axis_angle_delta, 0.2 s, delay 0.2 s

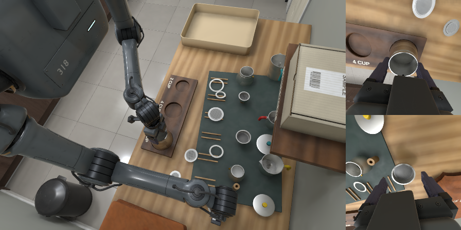R 513 -202 115, 0 0 -100, 1 -100 0, 94. L 192 0 101, 0 1 -100, 0 -100 -1, 75. Base. Camera 474 -265 970, -26 38 -89, 93 34 -13

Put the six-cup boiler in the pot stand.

right position: 0.0 0.0 0.0
left position: 0.0 0.0 -0.7; rotation: 0.06 -0.76 0.64 0.1; gripper: 6.9
base: 0.0 0.0 0.0
